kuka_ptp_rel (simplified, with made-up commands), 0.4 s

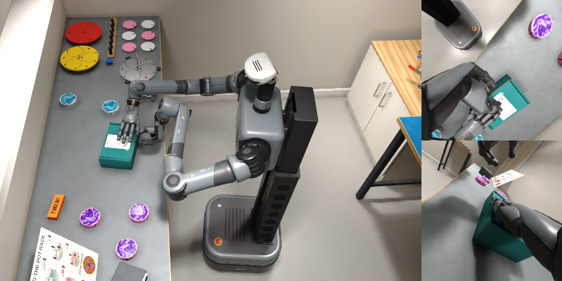R joints 35 35 -19 79 90 -76 -63, 620 -145 879, 5 27 -96, 13 95 28, 29, tips 58 103 74, 33 143 97, 6 154 100, -22 144 97. L joints 69 35 -66 118 55 -102 -93, 540 -7 1021, 87 2 -49, 49 -10 86, 31, tips 15 -20 124, 25 -68 126, 6 -67 126, -13 -40 67. Torso joints 656. Base. Camera 264 1069 2408, -2 -62 -79, -100 -4 5

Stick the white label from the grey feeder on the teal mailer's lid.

R: PTP_REL {A1 0.06, A2 3.50, A3 2.71, A4 5.00, A5 2.05, A6 -3.20, A7 3.91}
R: GRIP(25.3)
R: SET_index({index_x -0.2, index_y 2.3, index_z -1.5})
R: SET_ring({ring_x -0.8, ring_y 1.0, ring_z -1.2})
L: PTP_REL {A1 2.53, A2 9.98, A3 2.99, A4 6.57, A5 7.17, A6 0.65, A7 -1.31}
L: GRIP(54.7)
L: SET_thumb({thumb_x 1.1, thumb_y 9.0, thumb_z -0.1})
L: SET_index({index_x 1.0, index_y -15.4, index_z -1.0})
L: SET_middle({middle_x 0.0, middle_y -15.1, middle_z -0.8})
SET_torso({t1 2.7})
